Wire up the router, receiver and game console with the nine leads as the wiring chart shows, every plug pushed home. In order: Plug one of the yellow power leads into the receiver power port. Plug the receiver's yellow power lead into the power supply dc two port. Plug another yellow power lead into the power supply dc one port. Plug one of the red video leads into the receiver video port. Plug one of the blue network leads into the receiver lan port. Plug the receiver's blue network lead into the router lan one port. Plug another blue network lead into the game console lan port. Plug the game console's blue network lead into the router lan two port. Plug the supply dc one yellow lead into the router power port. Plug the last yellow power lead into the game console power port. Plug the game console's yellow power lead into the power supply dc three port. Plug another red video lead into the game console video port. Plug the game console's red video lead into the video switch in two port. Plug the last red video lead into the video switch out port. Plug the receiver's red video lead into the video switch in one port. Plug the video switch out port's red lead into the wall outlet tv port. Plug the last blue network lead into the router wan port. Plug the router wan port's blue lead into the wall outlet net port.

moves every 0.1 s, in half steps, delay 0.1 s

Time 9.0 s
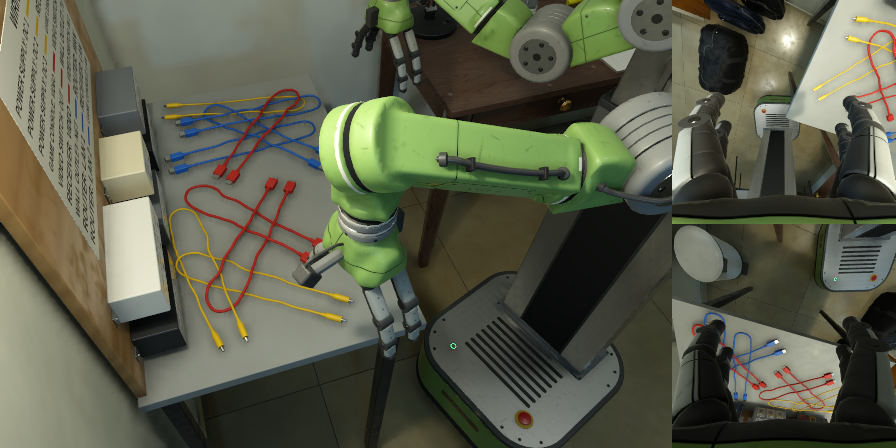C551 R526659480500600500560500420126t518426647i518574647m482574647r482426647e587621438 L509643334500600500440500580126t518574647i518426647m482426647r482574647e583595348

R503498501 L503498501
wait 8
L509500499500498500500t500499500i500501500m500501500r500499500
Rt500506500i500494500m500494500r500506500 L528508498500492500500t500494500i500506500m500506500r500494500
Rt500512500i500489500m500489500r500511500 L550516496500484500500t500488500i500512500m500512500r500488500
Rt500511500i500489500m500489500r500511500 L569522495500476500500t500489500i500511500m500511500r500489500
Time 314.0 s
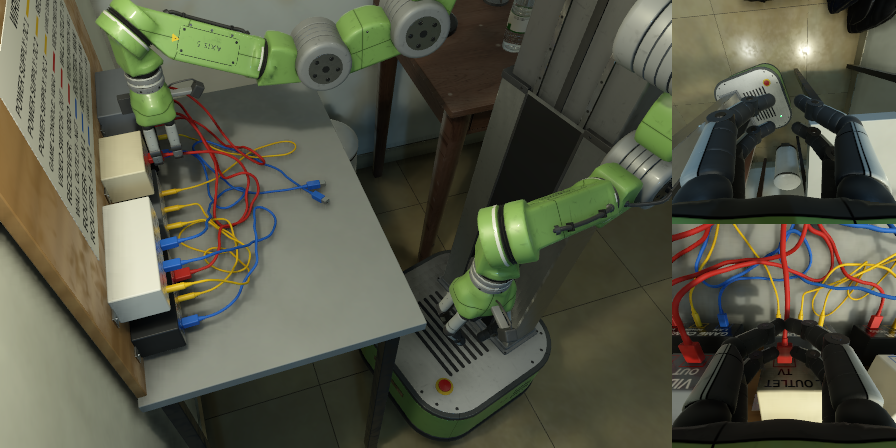C551 R422674432498600498534499406000t518495647i518508647m482515645r482486645e494634450 L556698353499600500402499480020t518518647i518482647m482482647r482518647e619647394

R498500501
hold
R497500499
hold
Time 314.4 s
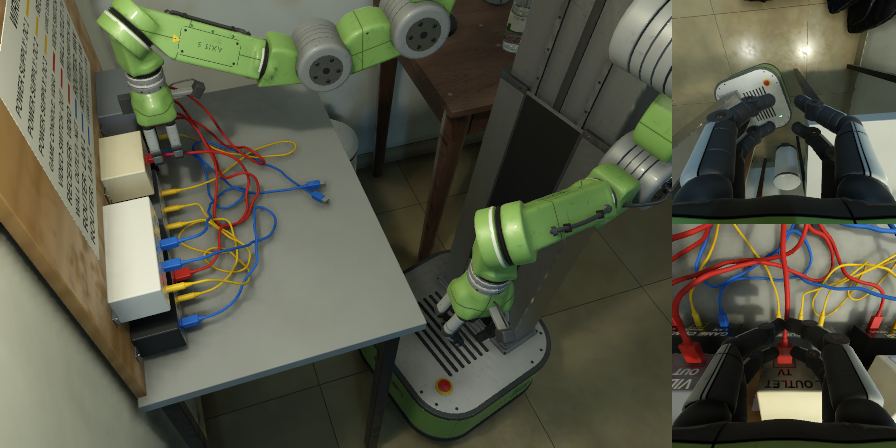C551 R422674432498600498534499406000t518495647i518508647m482515645r482486645e494635451 L555698353499600500402499480020t518518647i518482647m482482647r482518647e619647394

hold
Rt500539468i500449452m500451460r500549461
R497500499500500500500t500520485i500469478m500468482r500531482
Rt500494497i500500496m500495498r500504498
Rt500485499i500513500m500506501r500493501
Rt500484501i500516502m500507502r500493502
Ri500516502m500507501r500493502
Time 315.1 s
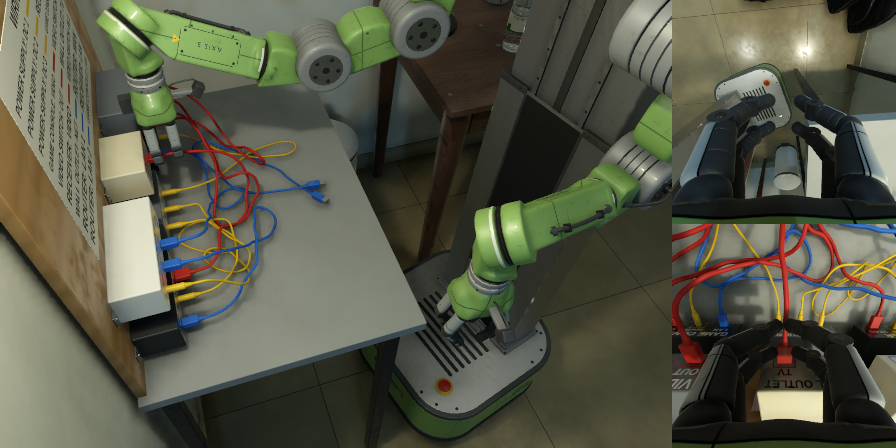C551 R422674432498600498534499406006t518489645i518510645m482517645r482484645e494635451 L555698353499600500402499480020t518518647i518482647m482482647r482518647e619647394

Rt500497501i500506501m500503501r500497501
Ri500501500
R506494501i500498500m500499500r500501500
R506488501i500498500
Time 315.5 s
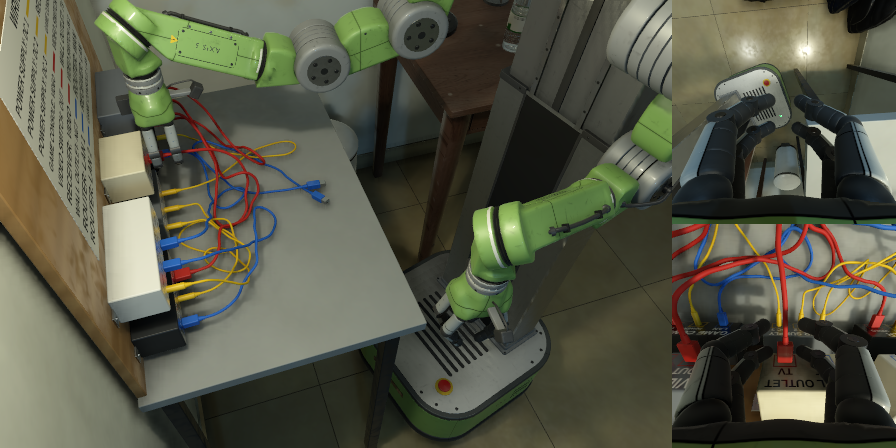C551 R421674432498600498534499406029t518478647i518523647m482522647r482478647e494635451 L555698353500600500402500480020t518518647i518482647m482482647r482518647e619647394

R512478504
R524468508
R539464512
R552462516502500499500
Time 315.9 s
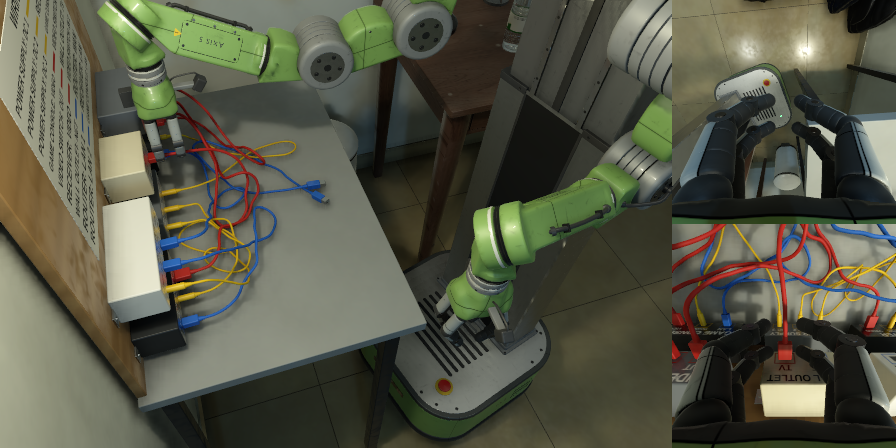C551 R424670433498600498534499406027t518479647i518521647m482522647r482479647e496633451 L555698353500600500402500480020t518518647i518482647m482482647r482518647e619647394

R550466515502500496500
R538472511
R523482506502500496500
hold
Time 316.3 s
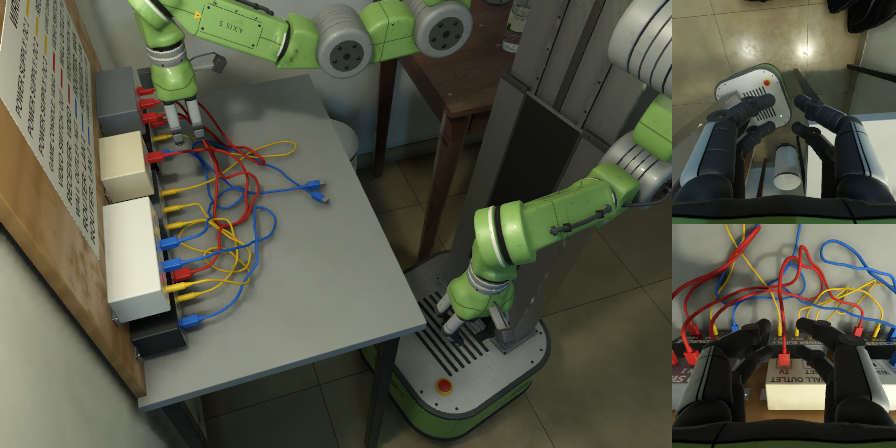C551 R434663436499600499534499406027t518479647i518521647m482522647r482479647e504629453 L555698353500600500402500480020t518518647i518482647m482482647r482518647e619647394

hold
hold
hold
hold
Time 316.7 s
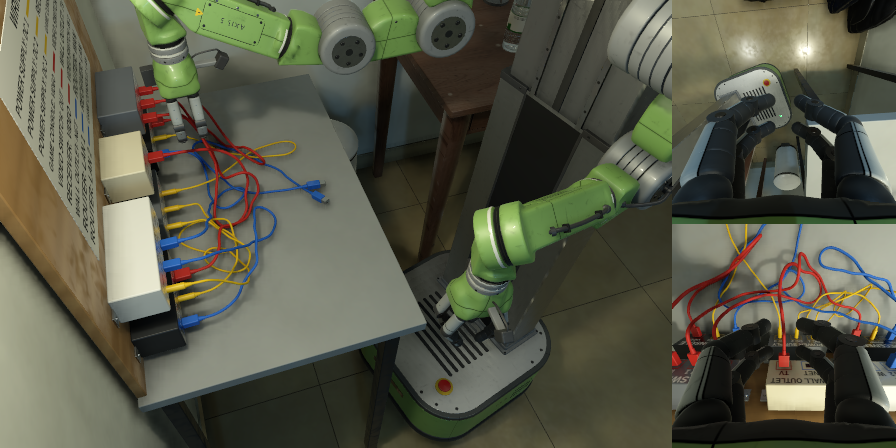C551 R434662436500600500534500406027t518479647i518521647m482522647r482479647e504627453 L555698353500600500402500480020t518518647i518482647m482482647r482518647e619647394

hold
R506498501
hold
hold
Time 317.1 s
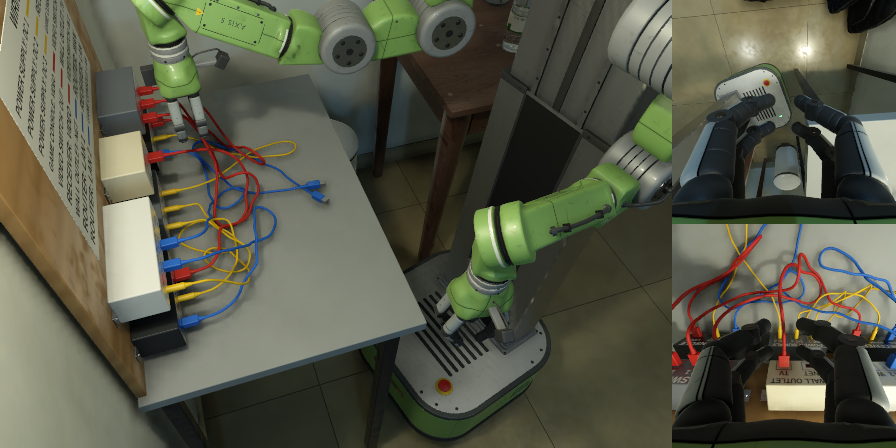C551 R435662436500600500534500406027t518479647i518521647m482522647r482479647e505627453 L555698353500600500402500480020t518518647i518482647m482482647r482518647e619647394

hold
B497503500
B488511500
B476522500
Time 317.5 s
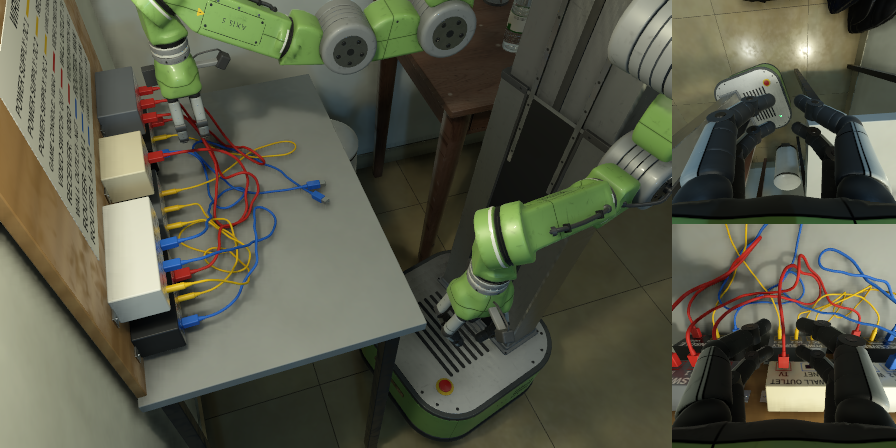C551 R436662436500600500534500406027t518479647i518521647m482522647r482479647e505627453 L555698352500600500402500480020t518518647i518482647m482482647r482518647e620647393

B468530500
B465533500
B468529500
B478520500
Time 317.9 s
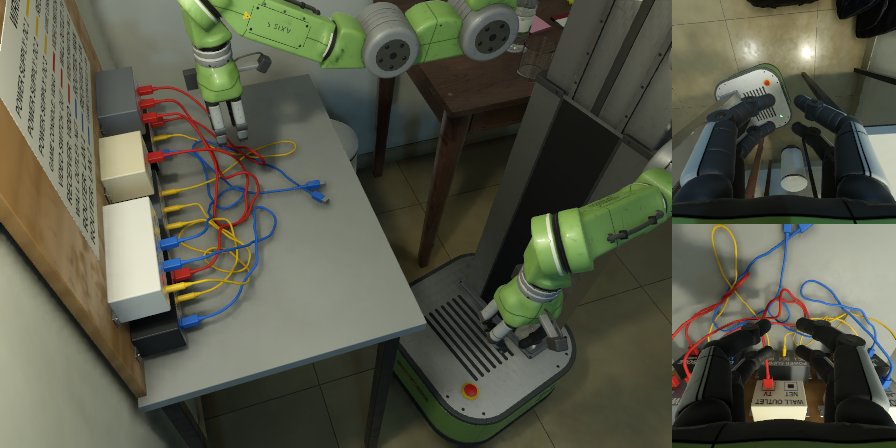C551 R456661432500600500534500406027t518479647i518521647m482522647r482479647e523627450 L575698349499600500402499480020t518518647i518482647m482482647r482518647e637647391

B491509500
hold
hold
hold
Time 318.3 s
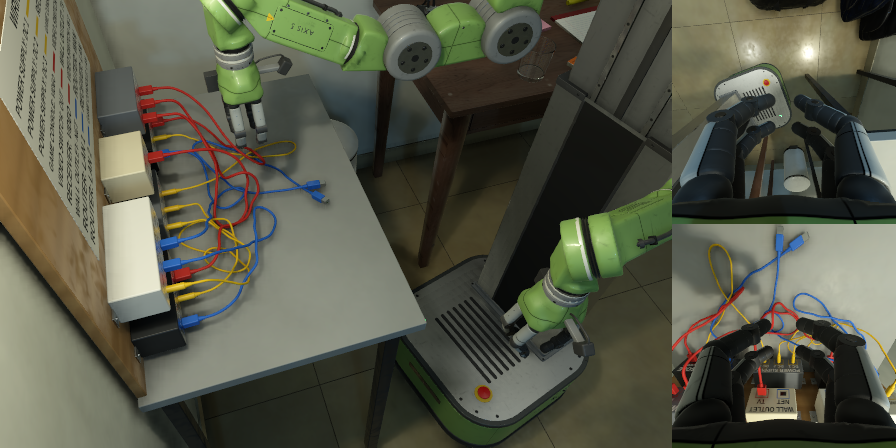C551 R460662432500600500534500406027t518479647i518521647m482522647r482479647e529627448 L580698348499600500402499480020t518518647i518482647m482482647r482518647e644647388

hold
hold
hold
hold
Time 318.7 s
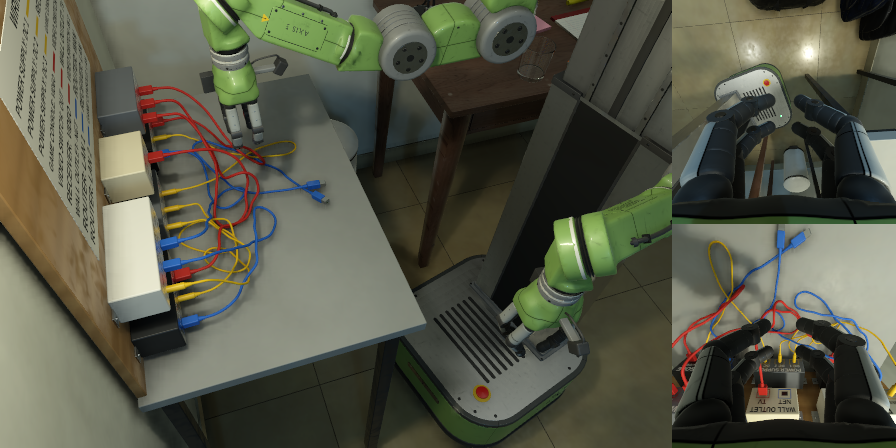C551 R460661432500600500534500406027t518479647i518521647m482522647r482479647e530627449 L580698348499600500402499480020t518518647i518482647m482482647r482518647e644647389

hold
hold
R504506502500486500500t500501500m500499500
R512510504500466500500
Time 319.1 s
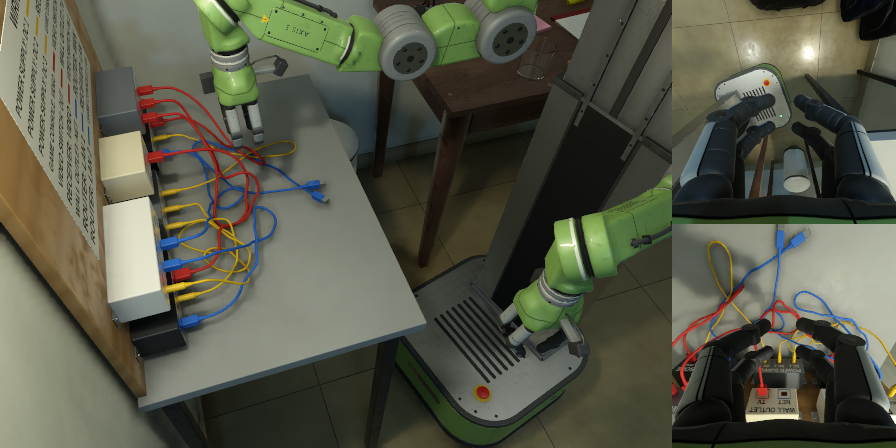C551 R459662432500600500535500406027t518479647i518521647m482522647r482479647e529627448 L579698348500600500402500480020t518518647i518482647m482482647r482518647e644647389

R520518508500440500500
R524528511500420500500
R525536509500406500500
R525536509500400500500
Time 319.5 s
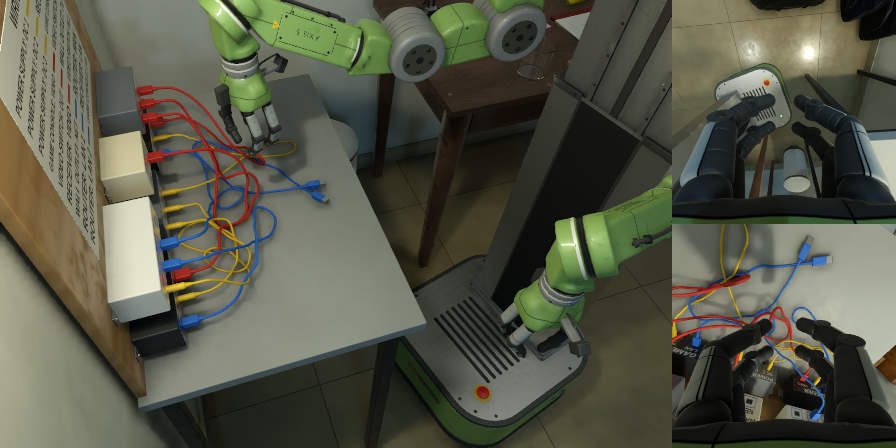C551 R464668433500600500581500442026t518479647i518521647m482521647r482479647e535629450 L580698348500600500402500480020t518518647i518482647m482482647r482518647e644647389

R527536511500400500500
R527534511498398501500
R527532511498398501500
R528530513500398500500e529510507
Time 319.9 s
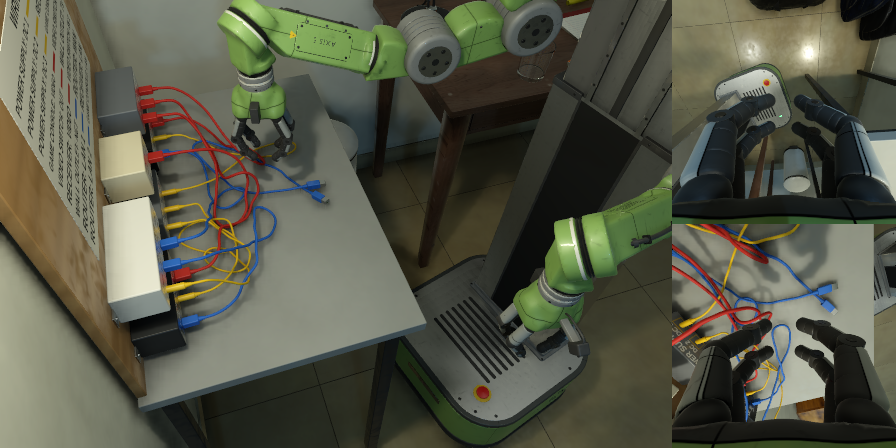C551 R469676436500600500599500515026t518480647i518521647m482521647r482479647e543631452 L579698348500600500402500480020t518518647i518482647m482482647r482518647e644647389

R527528511500400500500e526514507
R527526511500400500500e526514507
R527524511500398500500e529510507
R527522511500398500500e528510506
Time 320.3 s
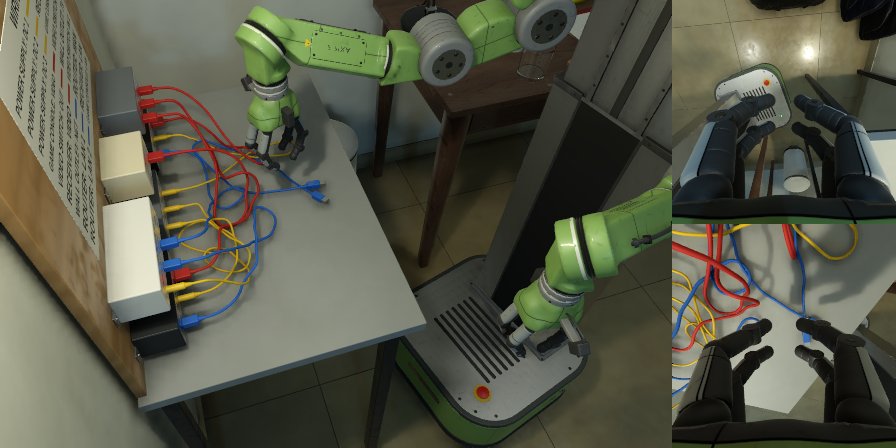C551 R474682438501600500569500573026t518480647i518521647m482521647r482479647e547633453 L579698348500600500402500480020t518518647i518482647m482482647r482518647e644647389

R527520511500398500500e528516506 Le500498500
R527526511500402500500e529514507
R527542511500416500500e532516508 Le500496500
R525554512500434500500
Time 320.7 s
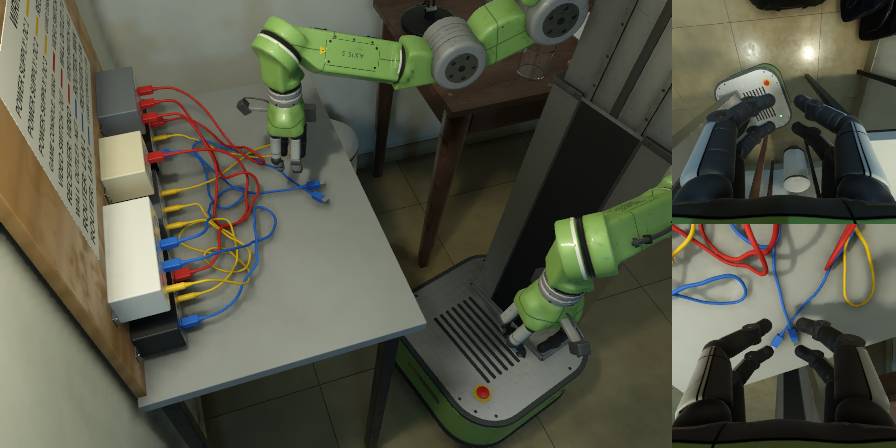C551 R480689440500600500495500600026t518480647i518521647m482521647r482479647e555637455 L579698348500600500402500480020t518518647i518482647m482482647r482518647e644647389

R521552510500458500500
R513542506500482500500
R507524503
hold
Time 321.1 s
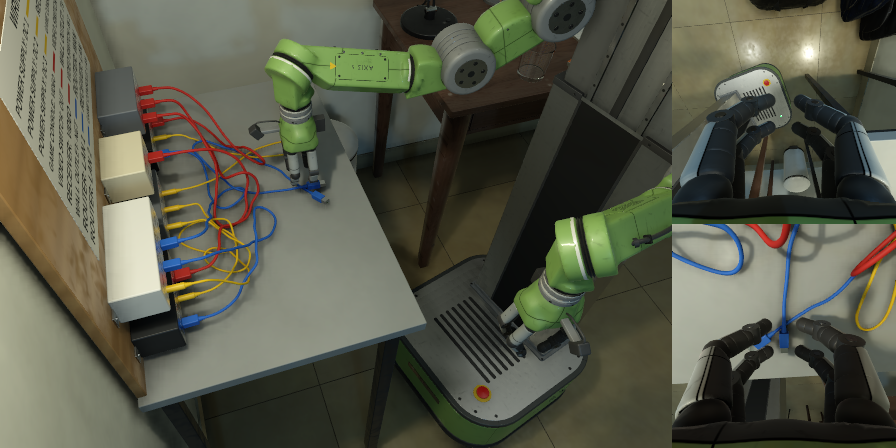C551 R483698442501600500475500597026t518480647i518521647m482521647r482479647e558640456 L580698348500600500402500480020t518518647i518482647m482482647r482518647e644647389

hold
R502498499500500500500
R500500500t500503500i500497500m500497500r500503500
R493502500498500504500t500505499i500493498m500493498r500507498
R483504497497502509500t500519492i500473488m500473488r500527488
R471508493497502517500t500502500i500497500m500498500r500502500
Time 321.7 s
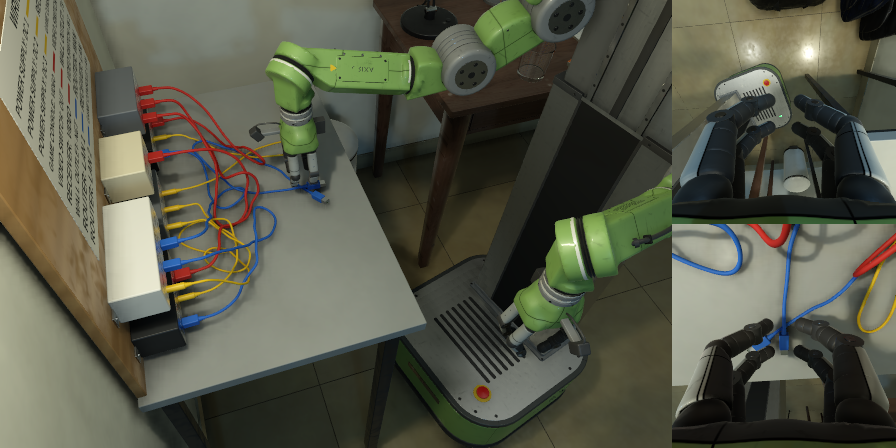C551 R483698442499600500475500597021t518482646i518519646m482518646r482482646e559641456 L579698348499600500402500480020t518518647i518482647m482482647r482518647e644647389

R460512491496504522500t500511495i500484493m500484493r500516493
R463518491496504522500t500492503i500510505m500510504r500491504
R467522493496502519500t500493503
R479524494496502512500r500491504
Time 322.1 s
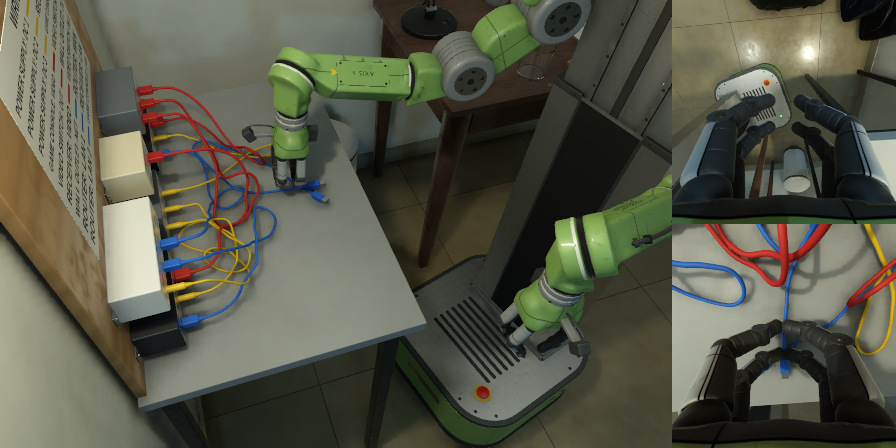C551 R474702440484599497478500598004t518489644i518508644m482509644r482491644e559645456 L579698348499600500402500480020t518518647i518482647m482482647r482518647e644647389

R492524498497502507500m500504502
R498518501
R501512502
hold
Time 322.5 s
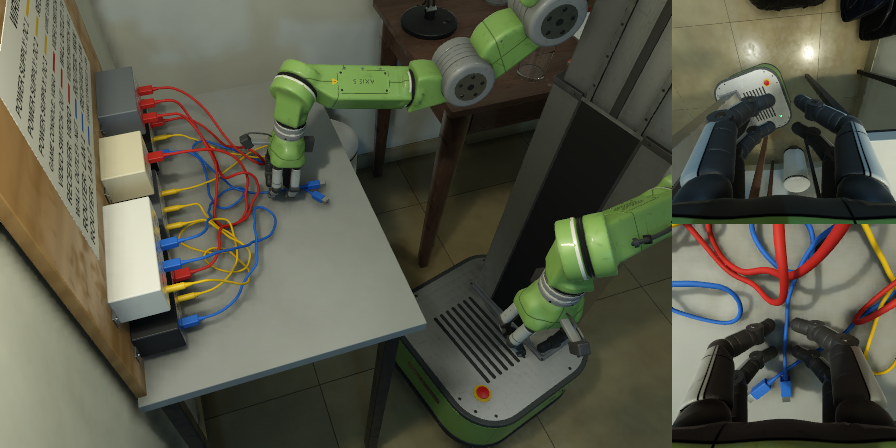C551 R472706439480598496479500598016t518484647i518515646m482516646r482485646e560647456 L579698348500600500402500480020t518518647i518482647m482482647r482518647e644647389

hold
Rr500499500
Rm500501500
Rt500503500i500498500m500498500r500502500
R502506499t500505500i500496500m500496500r500504500
Rt500505500i500496500
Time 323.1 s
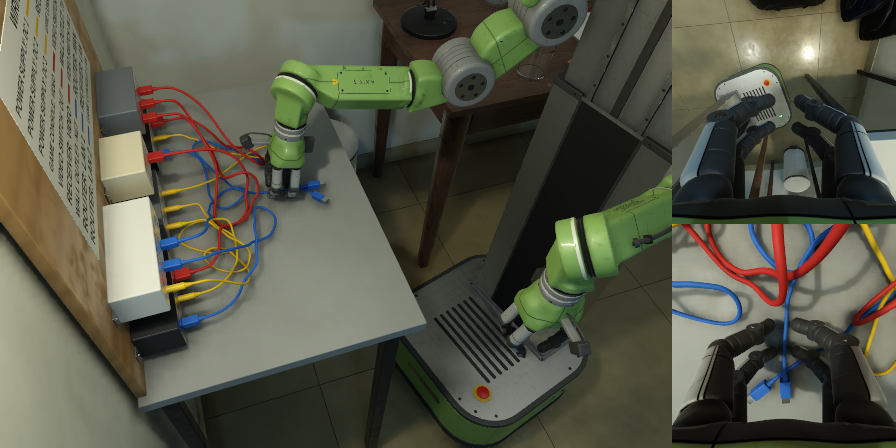C551 R471706439480598496479500598013t518485647i518515646m482515646r482485646e560647456 L580698348499600500402499480020t518518647i518482647m482482647r482518647e644647389

R503506501t500505500i500495500m500496500r500504500
Rt500505500i500495500m500496500r500504500
Rt500505500i500495500m500496500
Rt500505500i500495500m500496501r500504501
